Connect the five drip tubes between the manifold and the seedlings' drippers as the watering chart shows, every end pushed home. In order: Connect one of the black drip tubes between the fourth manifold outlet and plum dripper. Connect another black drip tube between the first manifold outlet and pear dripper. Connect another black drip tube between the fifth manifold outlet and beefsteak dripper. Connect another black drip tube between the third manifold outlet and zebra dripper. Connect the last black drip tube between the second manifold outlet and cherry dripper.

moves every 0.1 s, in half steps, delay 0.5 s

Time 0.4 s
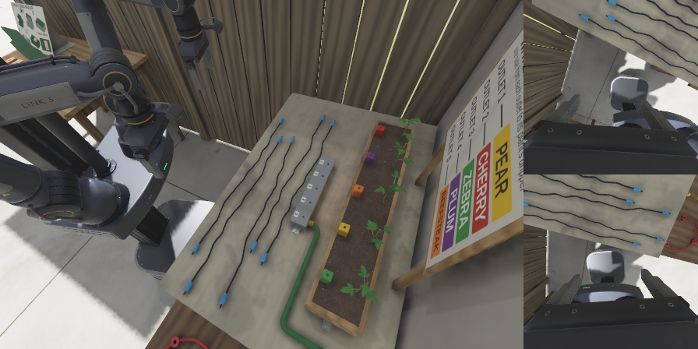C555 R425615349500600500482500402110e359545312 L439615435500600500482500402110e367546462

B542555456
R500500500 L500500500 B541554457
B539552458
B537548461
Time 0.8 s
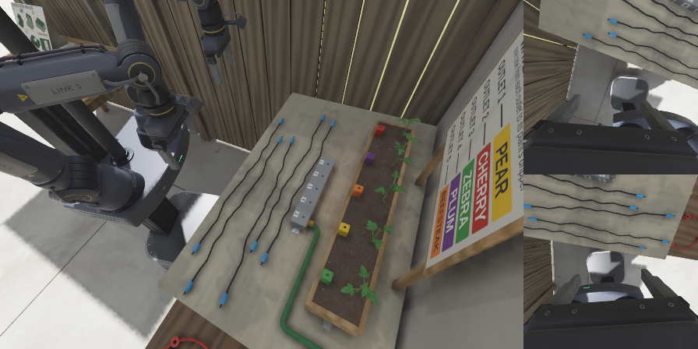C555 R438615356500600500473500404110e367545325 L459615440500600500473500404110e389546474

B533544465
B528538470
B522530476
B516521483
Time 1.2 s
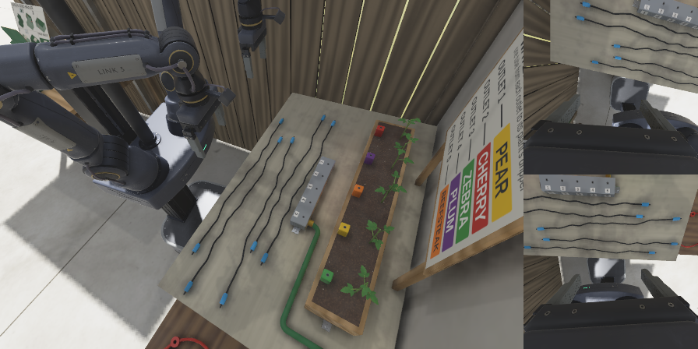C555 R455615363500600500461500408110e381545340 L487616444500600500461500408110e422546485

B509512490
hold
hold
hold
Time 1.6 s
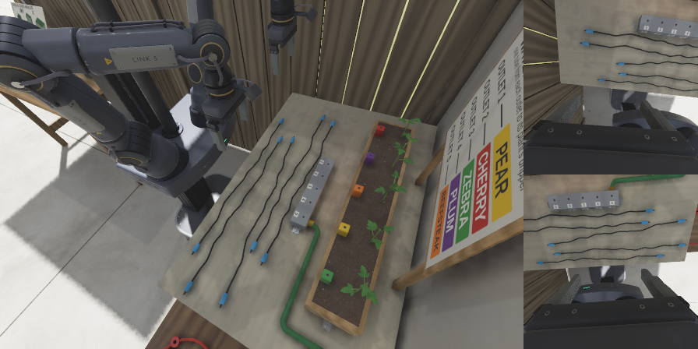C555 R468615366499600500453500412110e391545350 L507616444500600500453500412110e445546491

hold
hold
hold
hold
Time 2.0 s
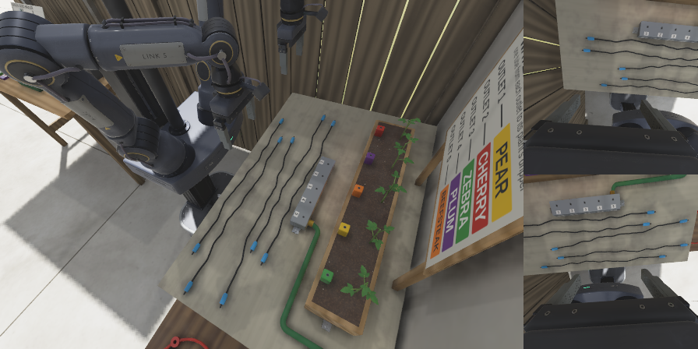C555 R469615366500600500452500412110e393545352 L510615443500600500451500413110e449546492

R498504496499496502460 L500504500502504501460
R500512491498492503460 L504512500504508500460
R503524483498486508460 L512522500508514502460
R502532476496480511500 L516532500511520504500
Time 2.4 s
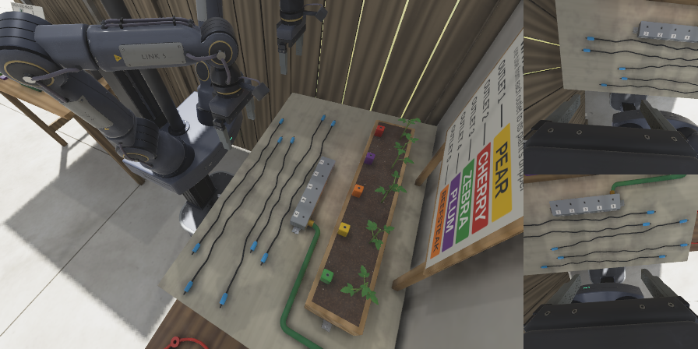C555 R469615366500600500452500412110e393545352 L510615443500600500452500413110e450546492

R503540470497474514500 L522540498514526503500
R504546465496470516460 L524546498516530504460
R505548464495468518460 L526546499518530505460
R506548462493468517460 L525548500519530504460
R506548462493468517460 L525548500517530503470
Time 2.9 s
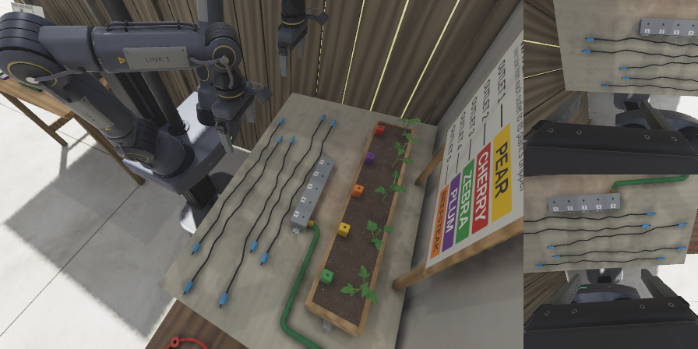C555 R470619364496600499459497409103e398546351 L512619443499600504445503416104e454546489

R505548464495470518464 L526546499516532504500
R505548464495468518500 L529546498518532505500
R506548462495468518500 L529548498519530504500
R506548462494468515500 L528548500517530503500
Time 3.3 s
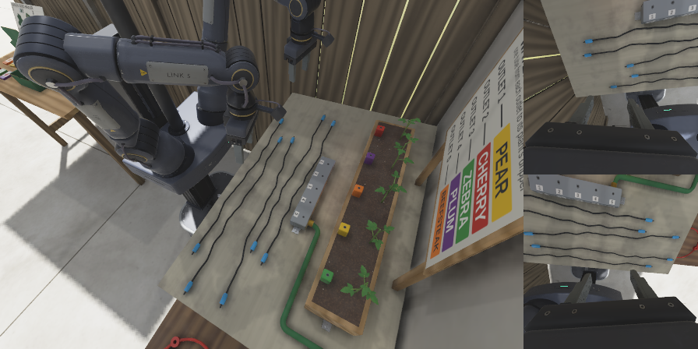C555 R471628356484599493480490402068e407548350 L517629443497599517429510431047e464547481

R506548462494468515500 L526546499516532504500
R507546463495470518500 L526544499518530505500
R508546461495468518500 L529546498519532504500
R508546461495468518500 L530546496517532503500
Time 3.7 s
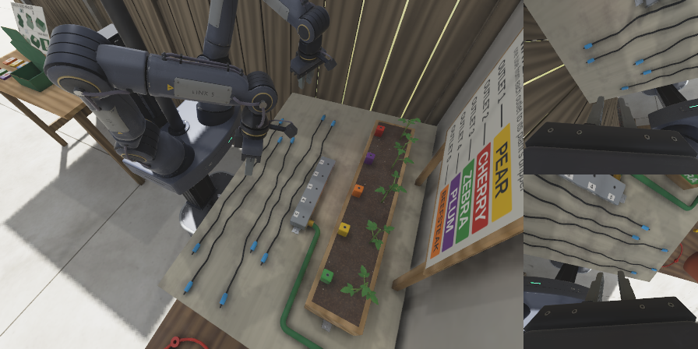C555 R473639348474595485505485401024e418552348 L524639442499596529415514450024e474550473

R507546463494470515500 L527546497516530504500
R507548463493468517500 L529548498518530505500
R508548461495468518500 L531546499518530505500
R508546461495468518500 L530546496516532504500
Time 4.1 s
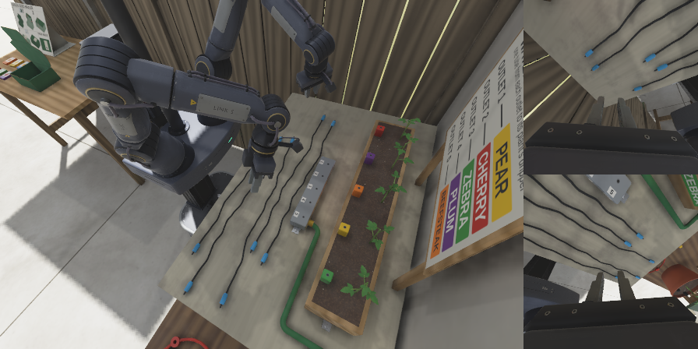C555 R475649340467591474529484406024e427557346 L530649442503591541405516472024e483555465

R508546461496468516500 L530546496516532504500
R508546461494468515500 L530546496519532504500
R510548462493468517500 L530546496519532504500
R510548462495468518500 L530546496516532504500
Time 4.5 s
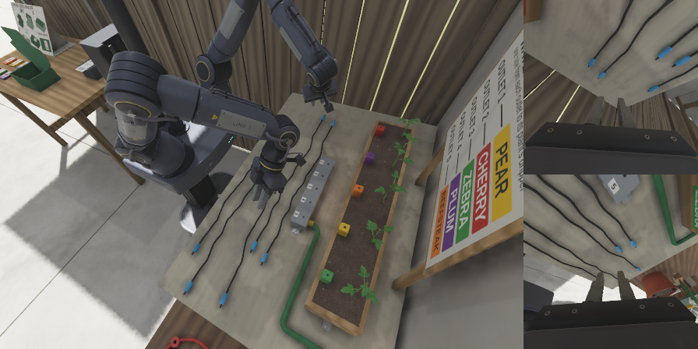C555 R477659332463585463552485416024e436564345 L536659441510585551401514496024e491561457

R510546462496468516500 L530544496516530504500
R508540466495472513500 L527540497516528504500
R509534473496476511500 L523534497512524502500
R505524480497482510500 L515524497509518500500
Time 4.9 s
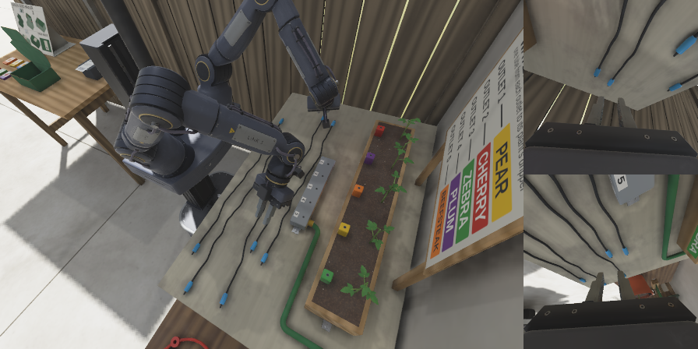C555 R479669324463579451571490430024e444571345 L543669440520579558403509520024e497569449

R502516488497488505500 L510516499506512501500
R501506494499494502500
hold
hold
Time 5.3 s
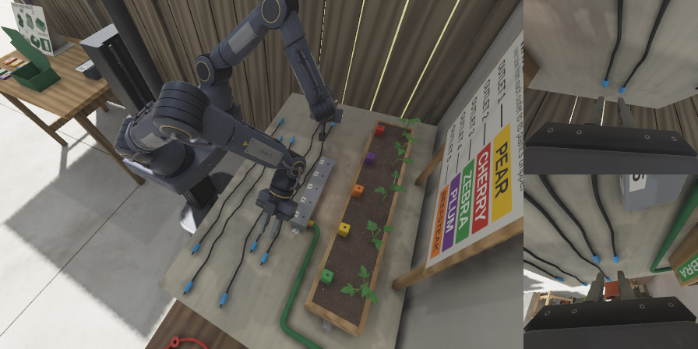C555 R481679316466573441585497447024e450578344 L549679440529573562409502541024e501576442

R497500501
hold
hold
R497498501
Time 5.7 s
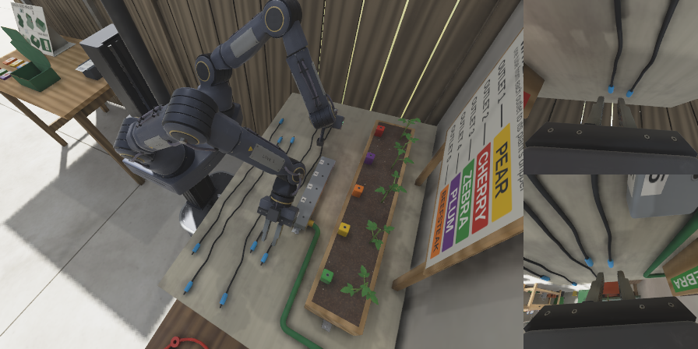C555 R482682313467571438589500454024e451580344 L551682439533571562412500547024e502578441

L497498501
R497498501
hold
R497498501
hold
R495502497 L500502504
R493510489 L505508512
R487520479 L509518524
R484528472497502501500 L514528531
R483530470 L516532532501500498500
R487530474 L514530529
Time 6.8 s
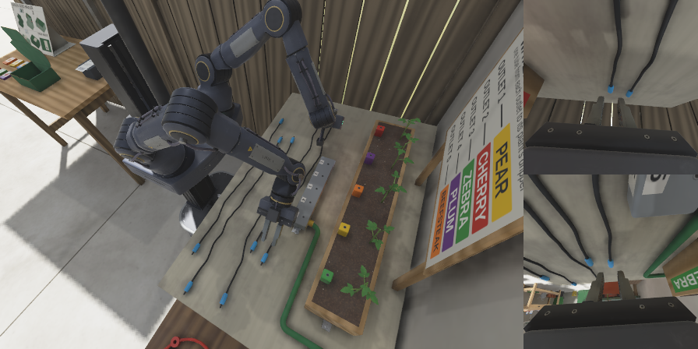C555 R482682313468571438589500454024e451580344 L551682439533571562412500547024e502578441

R488526481 L508526518
R491522488 L505522512
R493518492 L502518508
R496514495 L501514507
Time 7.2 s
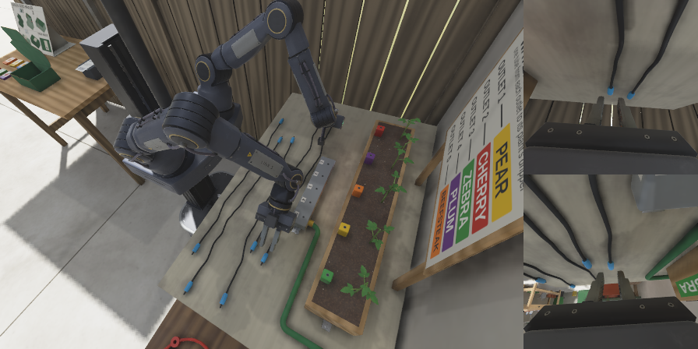C555 R479686309467570437588500453024e452583342 L554686444533571562412500547024e505581442

R497508498 L500506504
R498504499
hold
R498504499501500498476 L501502503500500500476
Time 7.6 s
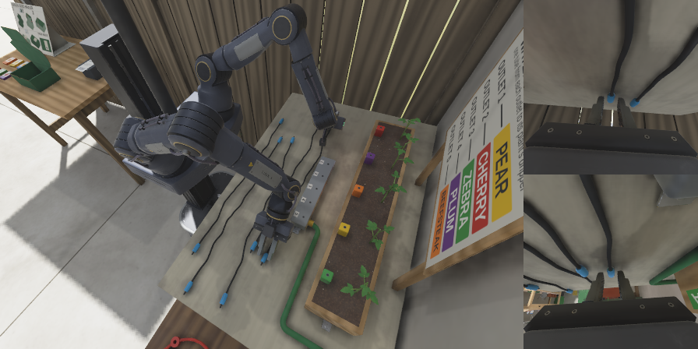C555 R478692305467570437588500453024e453586340 L556692448534570563412500547024e507585442

hold
hold
hold
hold
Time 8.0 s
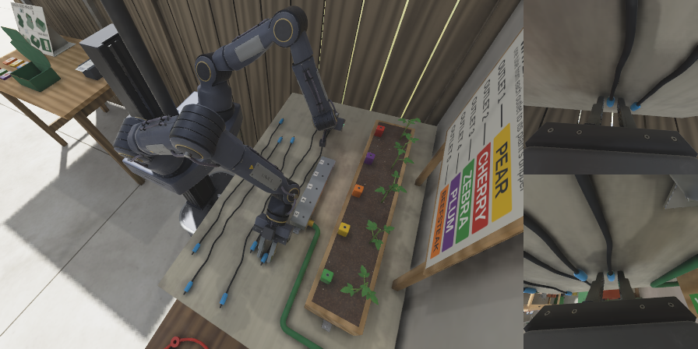C555 R477693305467570437588500453025e453587340 L556693448534570562412500547024e507585442

R499504497500500500500
L499502502
hold
hold
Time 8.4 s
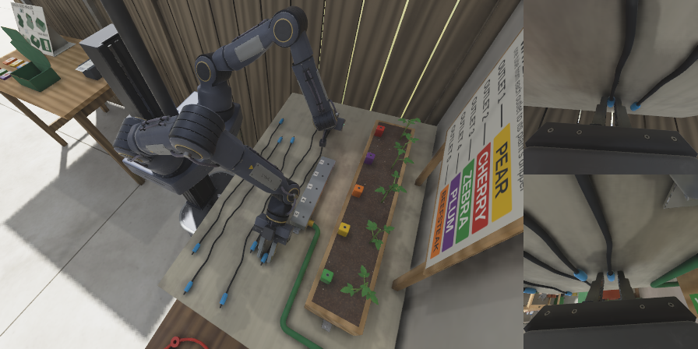C555 R477693305467570437588500453016e453587340 L556693448533571563412500547013e507585442

hold
R501496498502500497500 L499494502497500501500
R502486501506502494500e483486486 L498484499493498501500
R502466504510506490500 L496466495487496502500
R502450508514508487500 L493452492482492504500
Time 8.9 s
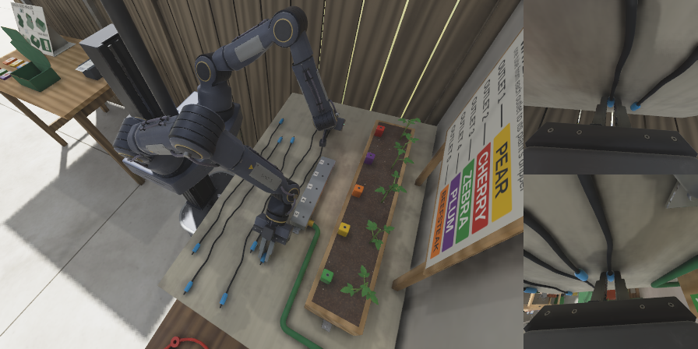C555 R477693305466570437588500453013e453587340 L556693448534570563412500547012e507585442

R505438512517510482500 L494440490474490506500
R506432513522514478500 L494432487469488506500
R511428518523514476500 L490428481467486506500
R515428522524514474500 L486430476467484506500
R523430529524514474500 L484432468467484506500
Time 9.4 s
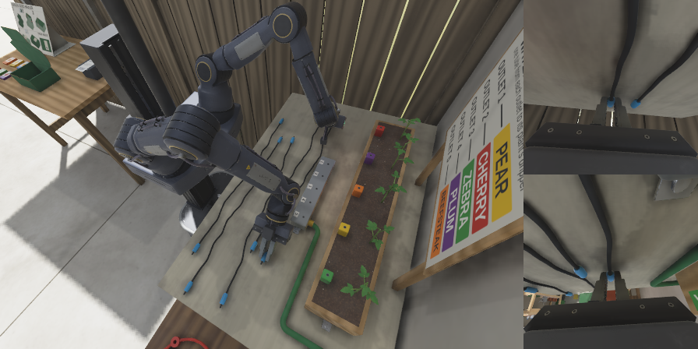C555 R478689305469575442587498451013e447581337 L556689448532575559411502545012e505579447

R526430531526516475500 L481432461467486506500
R532428532526516475500 L477430455465486505500
R534430529523516476500 L475432456467484506500
R537430528523516476500 L477432452467484506500
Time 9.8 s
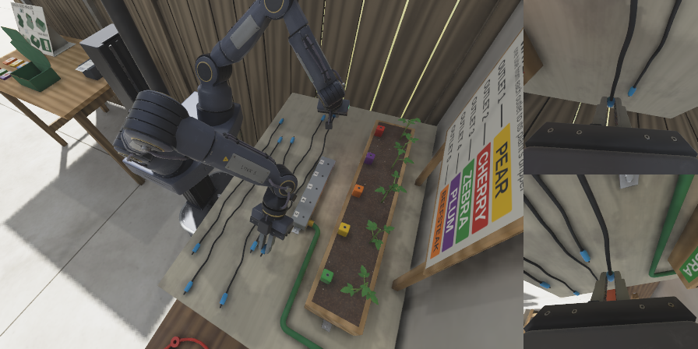C555 R480675308477587456582493443013e434569334 L554675444523587543407507536012e499568460

R539430529524516474500 L479432451467484506500
R537432528524516474500 L487434449467486506500
R537432528524516474500 L495434444467486506500
R535432527523516476500 L504434440467484506500e498500515
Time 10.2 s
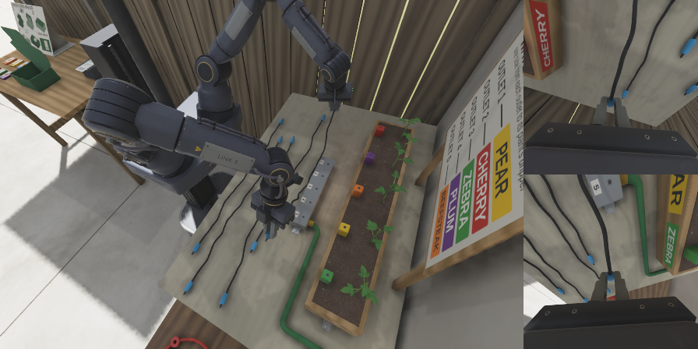C555 R486660314490596474573490432013e424563333 L550661436516596523403511524012e492561469

R535432527523516476500 L511434437467484506500e505504512
R537434528524516474500 L515436433465484505500
R537438528524516474500 L519442430466484504500
R534450526522516473500 L521452431466484504500
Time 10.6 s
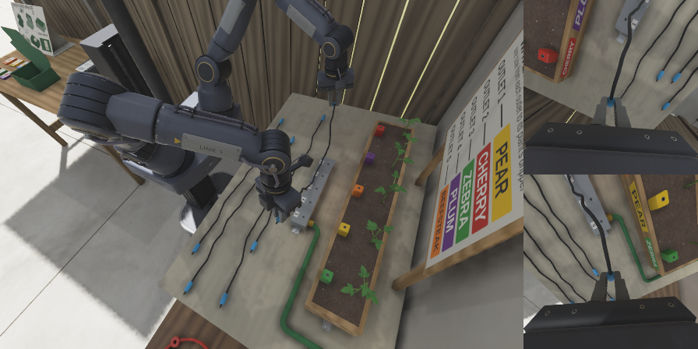C555 R495646320506599491562489422013e417560333 L547647425510599500401510510012e487558474

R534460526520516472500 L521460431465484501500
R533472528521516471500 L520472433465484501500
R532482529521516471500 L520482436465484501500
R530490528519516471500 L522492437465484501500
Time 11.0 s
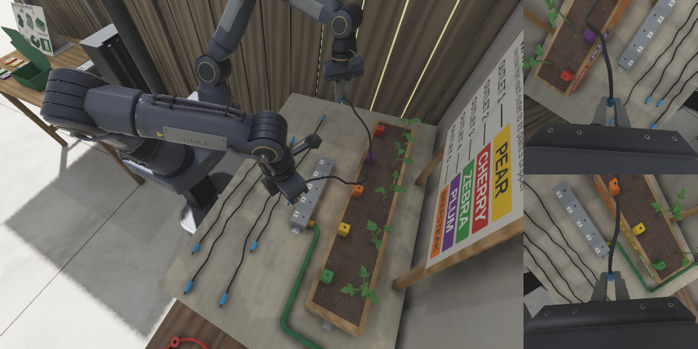C555 R503632326523597506551493414013e412558332 L550633412507597478400506496012e488559475

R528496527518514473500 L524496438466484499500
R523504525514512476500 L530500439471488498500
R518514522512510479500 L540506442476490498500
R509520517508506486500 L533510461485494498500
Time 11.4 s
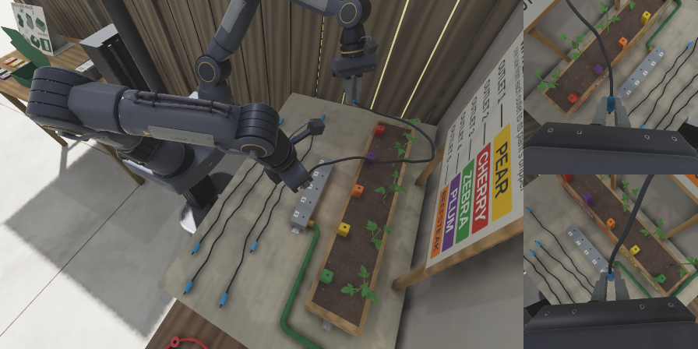C555 R510625331543589516540498408013e408557332 L554626397509589456401502484012e491561474

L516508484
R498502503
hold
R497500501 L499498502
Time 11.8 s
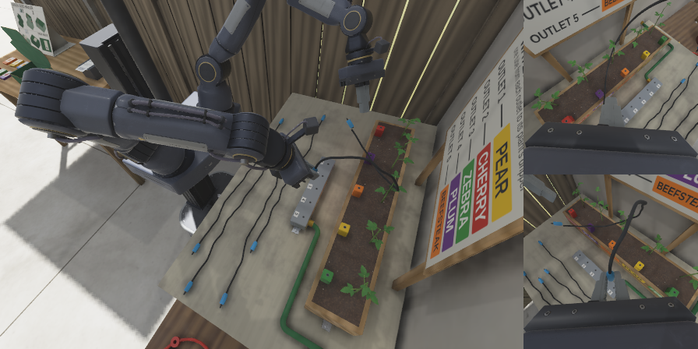C555 R516625337560578520530502405013e405557331 L560626384515578439403498474000e496566472

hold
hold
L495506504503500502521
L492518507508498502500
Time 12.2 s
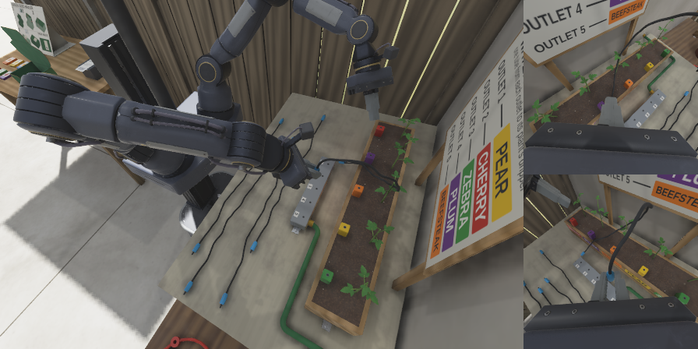C555 R517627338563574522529503404013e405558330 L564627381516574435404497472000e498567472

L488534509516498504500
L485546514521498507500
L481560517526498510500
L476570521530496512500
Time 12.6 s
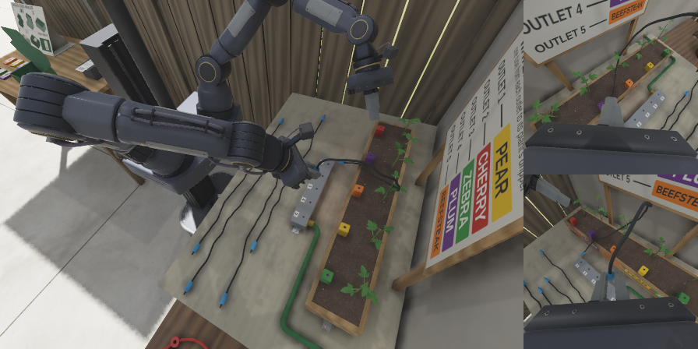C555 R517627338563574522529503404013e405558330 L564627381516575435404497472000e498568471

L476572521534496513500
L476574521534496513500
L479574520533496512500
L482578520533496512500
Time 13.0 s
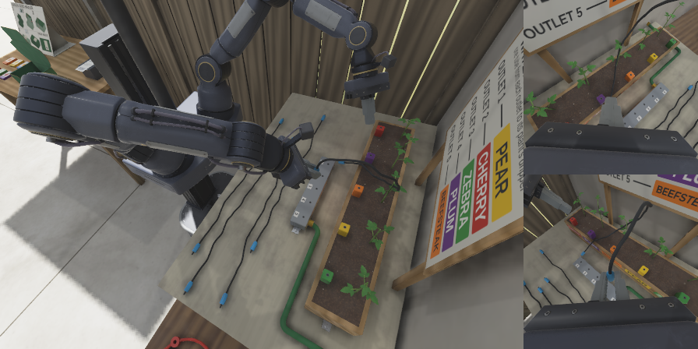C555 R517627338563574521529503404013e405558330 L562635383514582445405496470003e499568467

L487576518533496512500
L488580516532496513500
L489572515528496511500
L491562511525496509500
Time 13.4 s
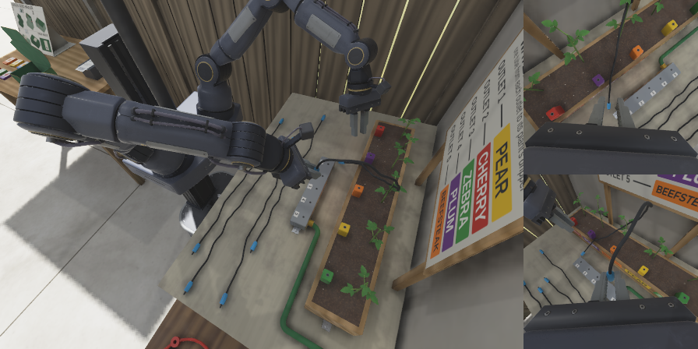C555 R517627338563574521529503404013e405558330 L557651387507594466406495467021e501570458

L494546510519498506500
L496528507511500504500
hold
L497502501
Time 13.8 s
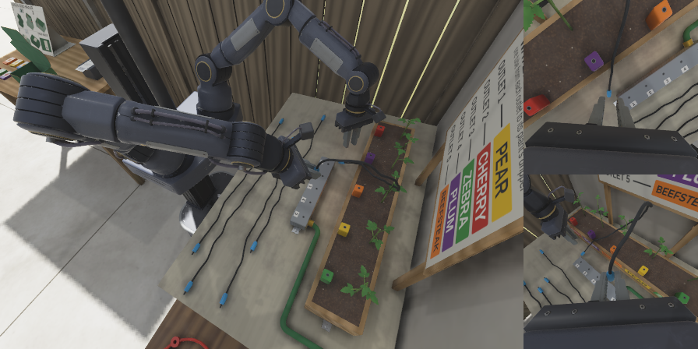C555 R517627338563574521529503404013e405558330 L555668391498599488407494463021e505579446

hold
hold
L499498502
hold
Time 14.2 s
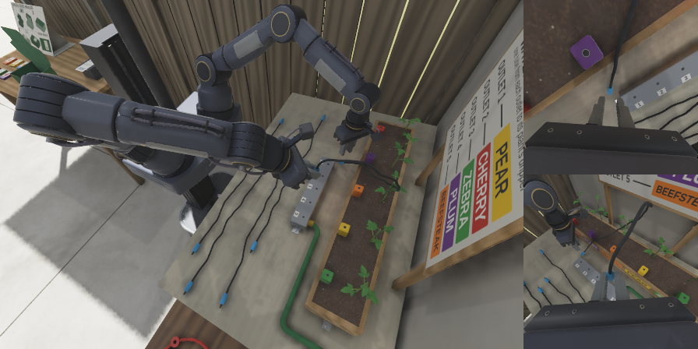C555 R517627338563574522529503404013e405558330 L554677392494600501408495461021e506584441

hold
hold
hold
hold
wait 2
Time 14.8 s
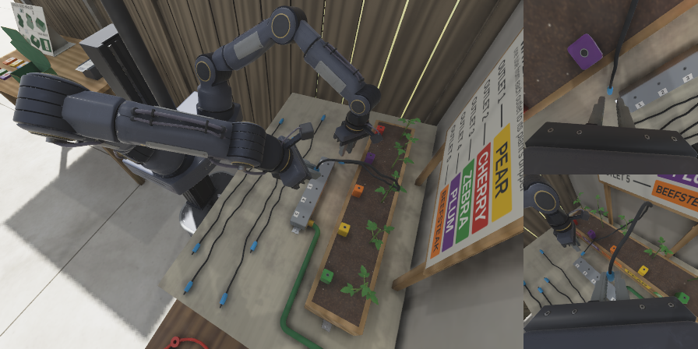C555 R517627338563574522529503404013e405558330 L554677392494600500408495461021e506584441

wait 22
L499510502
L499524502
L496540502502502501500
L496546502
L496544502
L496536502
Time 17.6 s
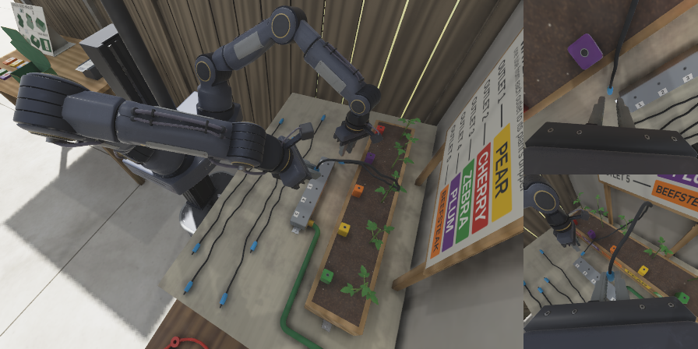C555 R517627338563574522529503404013e405558330 L554677392494600500408495461021e507584441

L497526501
L497516501
hold
hold
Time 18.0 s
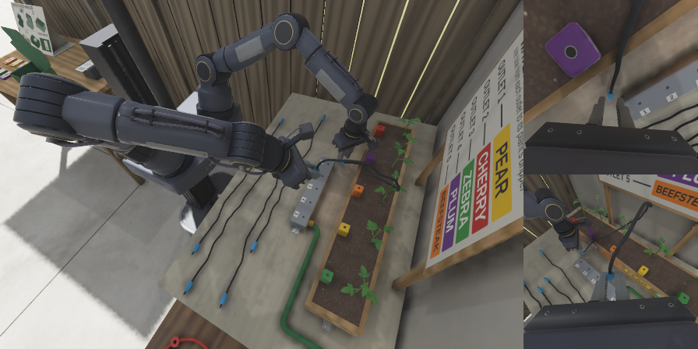C555 R517627338563574522529503404013e405558330 L554686392494600501408495462021e508589439

L499498502
L499498502500500500479
hold
hold
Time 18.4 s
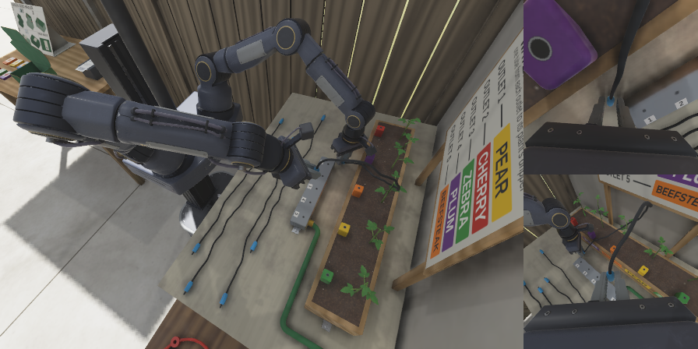C555 R517627338563574522529503404013e405558330 L554691392494600501408495462021e509591439

hold
hold
hold
hold
hold
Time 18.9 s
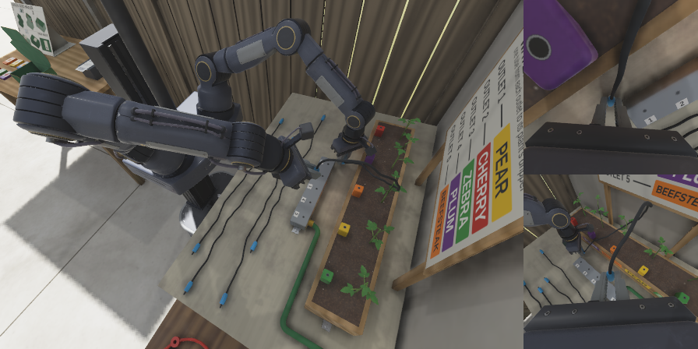C555 R517627338563574522529503404013e405558330 L554691392494600501408495462012e509591439

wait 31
L497490501498500499500
L497480501497500498500
R499500502 L499464502493502496500
R498504503 L499450502490502494500
R498510503 L500432500482502492500
R497516505499500497500 L501422498475502491500
R499522506 L505416499470504488500
R500528509499500497500 L506414497465504485500
